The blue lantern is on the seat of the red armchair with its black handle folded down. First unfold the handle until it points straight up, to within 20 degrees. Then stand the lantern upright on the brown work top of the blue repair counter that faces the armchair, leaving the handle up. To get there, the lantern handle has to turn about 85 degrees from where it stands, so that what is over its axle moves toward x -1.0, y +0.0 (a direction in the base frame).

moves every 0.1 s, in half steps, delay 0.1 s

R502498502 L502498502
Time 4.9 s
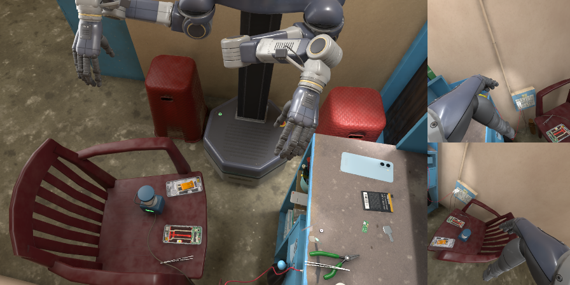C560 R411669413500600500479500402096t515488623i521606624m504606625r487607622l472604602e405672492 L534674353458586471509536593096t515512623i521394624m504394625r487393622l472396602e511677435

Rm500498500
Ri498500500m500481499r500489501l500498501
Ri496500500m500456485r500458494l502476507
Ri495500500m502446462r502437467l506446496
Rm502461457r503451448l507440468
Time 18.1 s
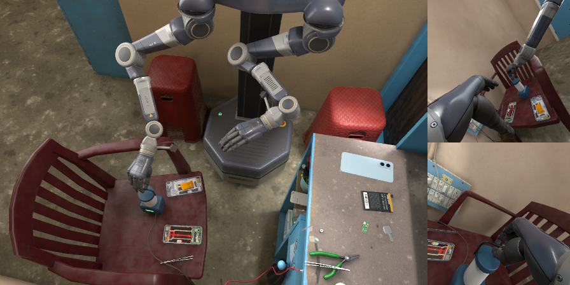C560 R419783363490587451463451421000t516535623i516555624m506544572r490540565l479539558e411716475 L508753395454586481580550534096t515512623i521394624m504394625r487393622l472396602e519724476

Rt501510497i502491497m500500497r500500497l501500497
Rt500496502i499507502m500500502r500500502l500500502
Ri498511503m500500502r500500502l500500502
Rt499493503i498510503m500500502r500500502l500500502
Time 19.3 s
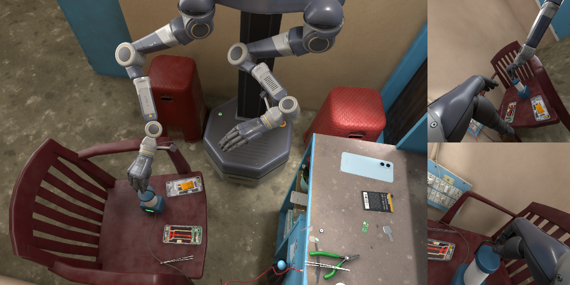C560 R419783363490587451464451420000t515540625i516555626m506544574r490540566l479539559e411716475 L508753395454587481580550534096t515512623i521394624m504394625r487393622l472396602e519724476

R502498502t502516494i502489495l501500497
Ri502491495m500500497r500500497
R502484502t502516494i502491496m500500497r500500497l501501498
R504466500t502514495i502490496m500500497l500500498e488472494
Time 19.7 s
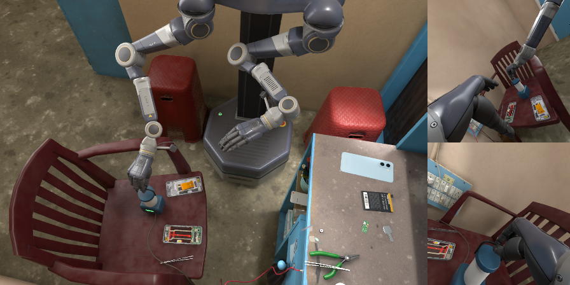C560 R419784363490587452464452420000t515542624i517550624m506544571r490540563l479539556e411717475 L508753395454587481580550534096t515512623i521394624m504394625r487393622l472396602e519724476

R506444500m500500497r500500497l500500498e482452492
R512422500m500500497l500500498e478436491
R518408500500498500500m500500497r500501497l500501498e478422489
R528400499500496498500e482414486
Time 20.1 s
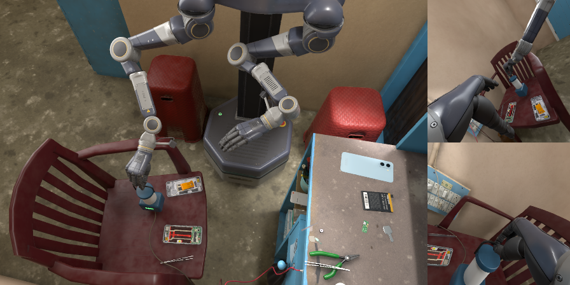C560 R420773363490587451464451420000t515543623i518551625m506544567r490540559l479540554e407707474 L508753395454586481579550534096t515512623i521394624m504394625r487393622l472396602e519724476

R538396495500496496500m500500497l500501498e488412482
R548400495500496494500t503513495m500501498r499501498e497416476
R558408494500496494500e503420472 Le498498500
R566414492500496494500e509424466
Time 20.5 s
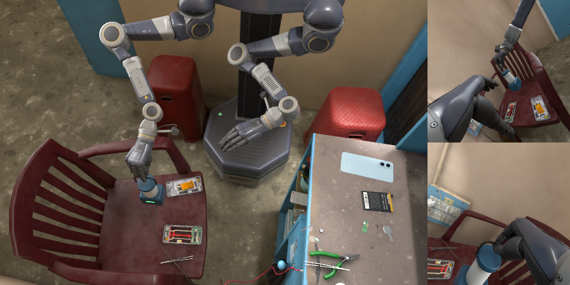C560 R428752361494587451465453419000t515543624i518551625m506544563r490541557l478541551e404688470 L508753395454587481580550534096t515512623i521394624m504394625r487393622l472396602e519724476

R574420490500496494500r500502499l500501500e513436464
R580426490498494494500e517446462
R584432490498494492500
R584434488500494492500e517478462
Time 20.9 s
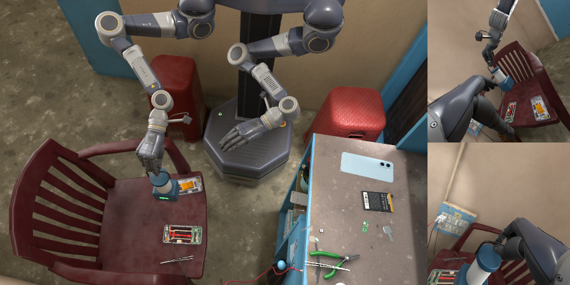C560 R444735359500587451466454418000t515543624i518551625m506545563r490543556l478542551e407674462 L508753395454587481580550534096t515512623i521394624m504394625r487393622l472396602e519724476

R586434488500494492500e513502464
R586434490500494492500e515502462
R586434490500494492500e521492457
R586434488500492492500e523502453
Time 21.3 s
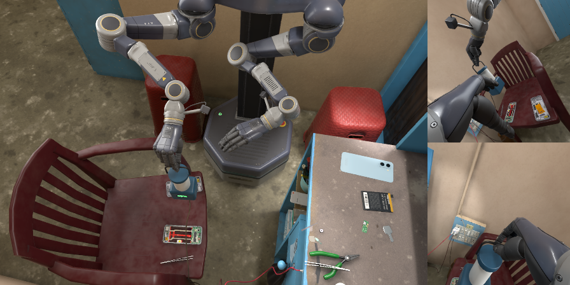C560 R463721356508587451466456417000t515543624i518551625m506545563r490543556l478542551e410672454 L508753395454587481580550534096t515512623i521394624m504394625r487393622l472396602e519724476

R586434488500492492500e527500451
R584436488500494490500e533486451
R586434490498494490500e539472453
R586434490498494492500t504514495m500500499e543470453
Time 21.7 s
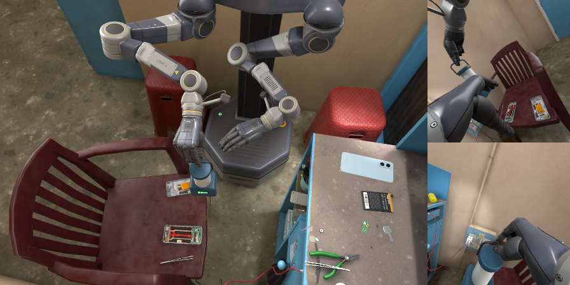C560 R482707353516587453468459415000t515543624i518551625m506545563r490543556l478542551e417670443 L508753395454587481580550534096t515512623i521394624m504394625r487393622l472396602e519724476

R586434490500494492500e547472453
R586436488500492490500e549474457
R586436488498492490500e553476459
R588438490498494492500
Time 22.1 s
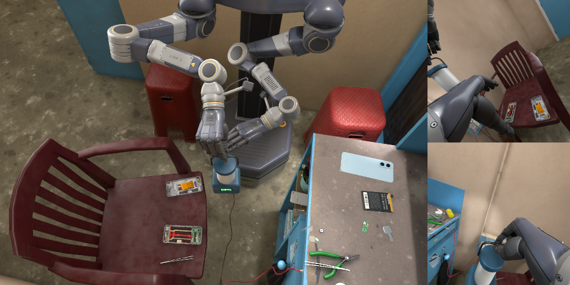C560 R501694349524585454470461413000t515543624i518551625m506545562r490543556l478542551e427663433 L508753395454586481579550534096t515512623i521394624m504394625r487393622l472396602e519724477

R590442490498494492500e563504450
R592446488500494492500e569510450
R594454486500494492500e575498456
R598458487498494494500e579488464
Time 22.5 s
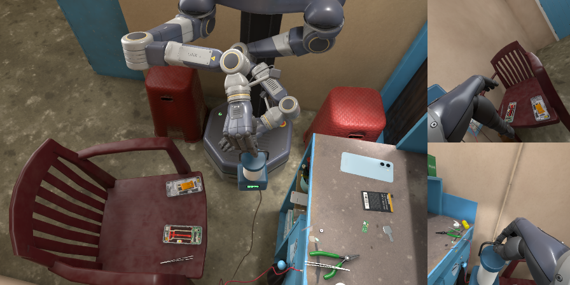C560 R521682346532583455471463412000t515543624i518551625m506545562r490543556l478542551e441662422 L508753395454587481580550534096t515512623i521394624m504394625r487393622l472396602e519724477

R600464489498496494500e585488468
R600470489500496492500e589494472
R602478487500496492500t505513495e591498478
R604486487498496494500e594502482
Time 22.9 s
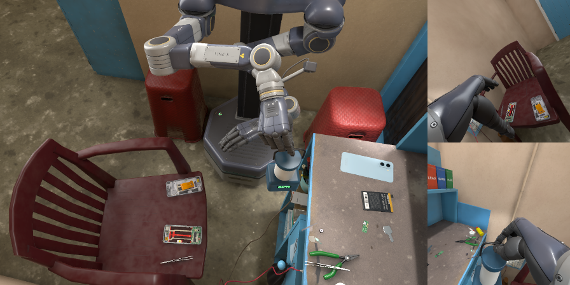C560 R543674343538582456473465411000t515543624i518551625m506545562r490543556l478542551e459660415 L508753395454586481579550534096t515512623i521394624m504394625r487393622l472396602e519724477

R604490489498496496500e596506489
R604496489498498496500e602508495
R604498487498498496500e606510503
R602500487
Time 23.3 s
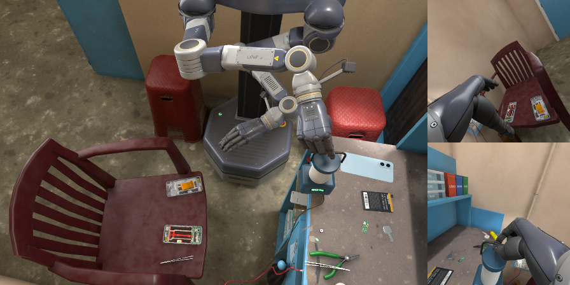C560 R567673339542580457474466410000t516543624i518551625m506545562r490543556l478542551e481661412 L509753395454586481579550534096t515512623i521394624m504394625r487393622l472396602e519724477

R592508490e608528517
R576522492e596534519
R552530493e564534516 L500498502
R526530499498500500500e534530505
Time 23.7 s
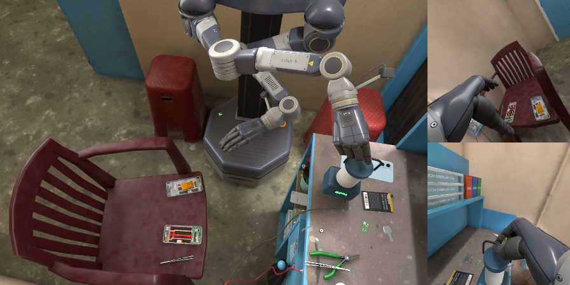C560 R588676335542580458474466410000t517543624i518551625m506545562r490543556l478542551e505666415 L509753395454586481579550534096t515512623i521394624m504394625r487393622l472396602e519724477

R506522500e510520498
R498506502
hold
hold
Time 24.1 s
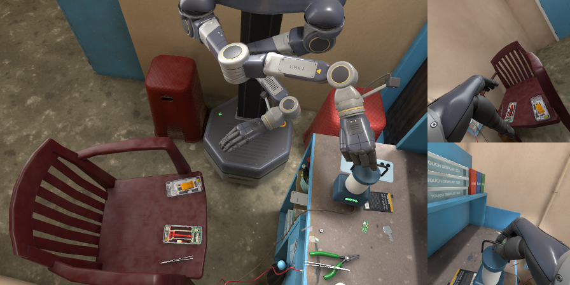C560 R591681334542580457474465410000t517543624i518551625m506545562r490543556l478542551e509671416 L509752395454586481579550534096t515512623i521394624m504394625r487393622l472396602e519724476

R498496504
hold
hold
hold
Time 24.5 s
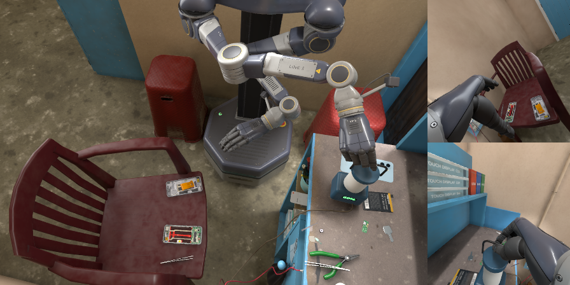C560 R591681335542580457474465410000t517543624i518551625m506545562r490543556l478542551e508671416 L509752395453586481579550534096t515512623i521394624m504394625r487393622l472396602e519724476

hold
hold
hold
hold
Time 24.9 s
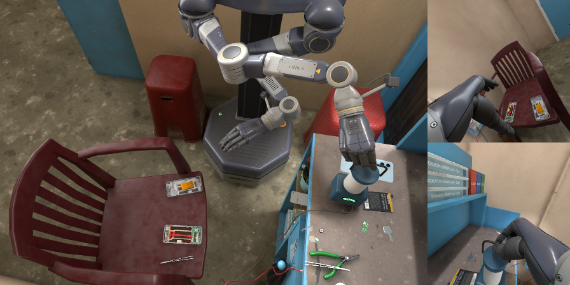C560 R591681335542580457474465410000t517543624i518551625m506545562r490543556l478542551e508671416 L509752395454586481579550534096t515512623i521394624m504394625r487393622l472396602e519724476

hold
hold
hold
R498500504
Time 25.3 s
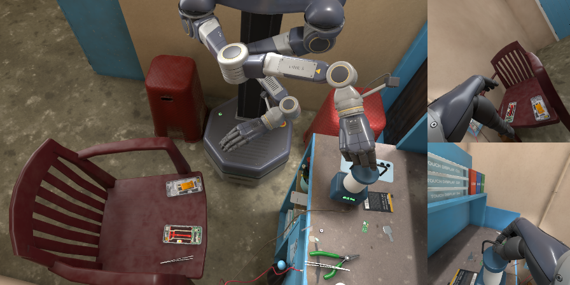C560 R591681335542580457474465410000t517543624i518551625m506545562r490543556l478542551e508671416 L509752395454586481579550534096t515512623i521394624m504394625r487393622l472396602e519724476

R498506504
R498508502t502514495i501490496
R500508502
R500508504
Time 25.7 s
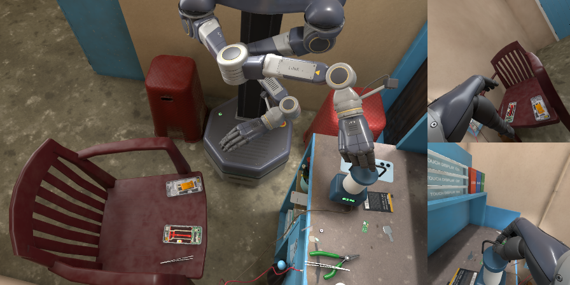C560 R591683335542580457474465410000t517543624i517551625m506545562r490543556l478542551e508671415 L509752395454586481579550534096t515512623i521394624m504394625r487393622l472396602e519724476

R498506504
R498504504
hold
R500502502t500512495i502487495
